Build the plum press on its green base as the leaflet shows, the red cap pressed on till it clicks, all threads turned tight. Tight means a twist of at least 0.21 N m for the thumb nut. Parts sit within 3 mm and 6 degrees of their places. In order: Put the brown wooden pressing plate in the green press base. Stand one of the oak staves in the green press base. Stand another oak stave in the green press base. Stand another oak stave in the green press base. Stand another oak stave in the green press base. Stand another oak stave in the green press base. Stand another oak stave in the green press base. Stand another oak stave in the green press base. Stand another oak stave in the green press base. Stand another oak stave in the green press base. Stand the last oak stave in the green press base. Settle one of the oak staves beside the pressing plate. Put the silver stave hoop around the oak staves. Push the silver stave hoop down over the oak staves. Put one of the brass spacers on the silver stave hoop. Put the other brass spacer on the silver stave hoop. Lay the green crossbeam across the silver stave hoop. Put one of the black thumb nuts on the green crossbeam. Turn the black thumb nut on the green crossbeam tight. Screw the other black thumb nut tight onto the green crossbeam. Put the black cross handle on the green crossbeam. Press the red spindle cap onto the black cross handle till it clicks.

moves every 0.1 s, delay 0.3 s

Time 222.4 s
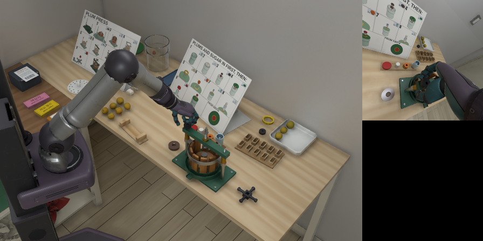C543 R508800561500600500598500519040t515523624i525576626m507579627r490541566l478539559e459682498

R517500518i499497499m500501500
R508500534m500502501
R495499539i500501500
R483498537
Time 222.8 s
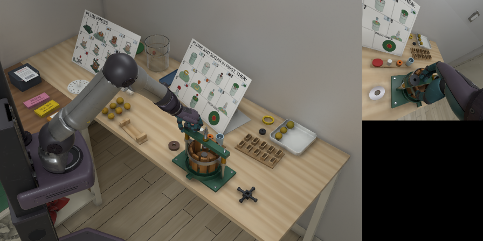C543 R514800557500600500598500518032t515523624i523570625m506569625r490541566l478539559e461683495

R478499524t509508500
R477500502t506508500
R482499479t501502500l501500501
R491499463t499500500
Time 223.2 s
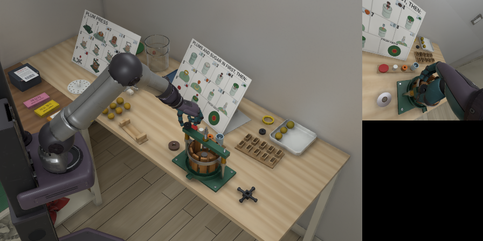C543 R511800568499600500598501518035t514521624i523570625m506571625r490541566l478539559e462685501

R504499458
R514501459t499499500m498491498
R519501473m499489497
R521501495i499491499m500496499
